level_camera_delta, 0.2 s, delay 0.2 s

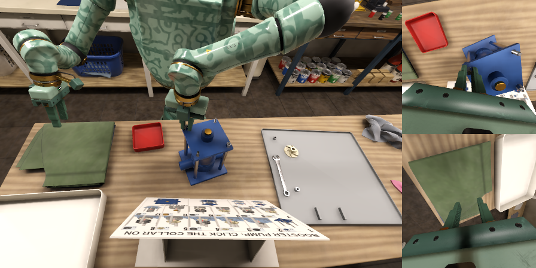R -413 489 387, -7 94 -33, 11 -33 -94, 38. L -9 466 369, 0 100 1, 97 0 -25, 12. Base. Camera 660, 6 81 59, 100 -8 0

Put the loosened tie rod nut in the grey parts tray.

R500500500 L500495500499467500488 B500500500
